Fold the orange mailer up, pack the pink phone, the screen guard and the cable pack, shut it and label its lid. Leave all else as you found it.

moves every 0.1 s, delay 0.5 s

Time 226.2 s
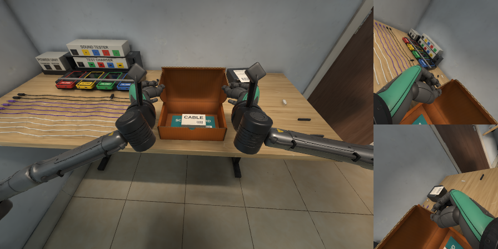C545 R531557352457526587590500544000t515539624i520553625m503552625r487550622l473549609e607551271 L479559352550526583586501449000t516461624i522446625m503448624r488450621l472449610e402569269 E500531

R491500499499496500500t500484500i500515499m501514500r500518500l500519500e497508498 L509501498499504501500t499515500i500483499m500482500r500482500l500484500
R499499500497491498500t500483501i500518498m502522499r500519500l499518501e510505487 L501499499497510502500t499518500i499481497m501478498r500480500l500481500
R510499500494483495500t500485500i501520496m502519498l500518501 L490499500493517504500t499515501i498481497m502481499r500487501l500487500
R518499498491477493500t500492500i501516496m503520497r500511500l500511500 L482498500491522507500i498487497r500489500l501487499
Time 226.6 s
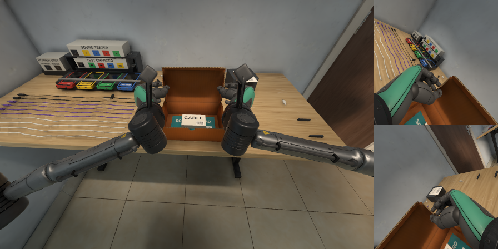C545 R528557351462525589592500540005t515536624i520557626m503555625r487552622l473551609e602556274 L482559352546525585588500453005t517464624i522442626m503445625r488449621l472448610e407571272 E500531

R521497497491474492500i501508499m500505501l500509499 L479496499492526509500t500504500i499496500m500498501
R521496497491473491500i500497502m499497502l500504499 L478494499493528510500i500505502m499503502r500496500
R521496498491472490500i500493503 L478494499493528510500i501507502l500498500
R520495500494472489500i500493502 L479494501495527511500
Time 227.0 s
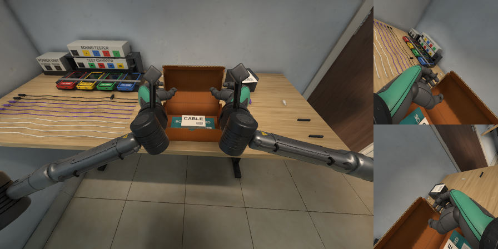C545 R525557351456527585589500546036t515521624i521574625m503571625r487570622l472569609e602559272 L485559351551527582585500447038t516478624i522424625m503427625r488430621l472430610e406571271 E500531

R519495502497472489500i500496501 L481494504498527511500i500503501
R517496504501473489500 L483494506502527511500
R515496506503475490500 L485495508505525510500
R514496508505476490500 L487495509506524510500
